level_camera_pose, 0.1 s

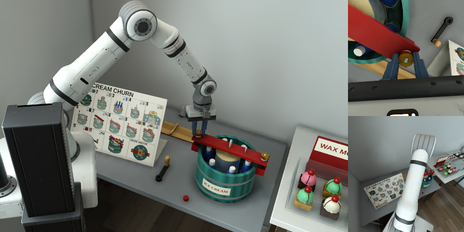R 153 902 1120, 0 100 0, -98 0 -20, 27. Base. Camera 1852, 4 59 80, 100 -6 0
R538725530500600500402500480027 B500500500

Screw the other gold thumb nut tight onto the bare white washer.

R538725530500600500402500481000
